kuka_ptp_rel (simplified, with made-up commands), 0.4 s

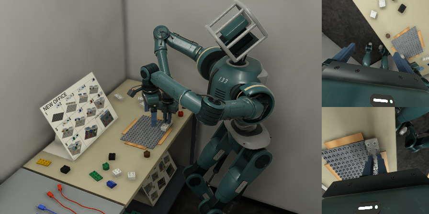R joints -62 141 33 135 -101 48 39, 299 -195 44, 0 0 -100, -76 65 0, 13. L joints 110 29 -91 90 -72 99 -118, 467 111 298, 0 0 -100, 0 -100 0, 110. Torso joints 378. Base. Camera 754 1310 1103, -23 -82 -52, -96 26 1

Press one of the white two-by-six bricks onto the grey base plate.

R: PTP_REL {A1 -2.09, A2 0.71, A3 -0.33, A4 -1.17, A5 -1.97, A6 -0.84, A7 1.02}
L: PTP_REL {A1 -0.04, A2 -0.21, A3 -0.04, A4 -0.44, A5 0.00, A6 0.08, A7 -0.23}
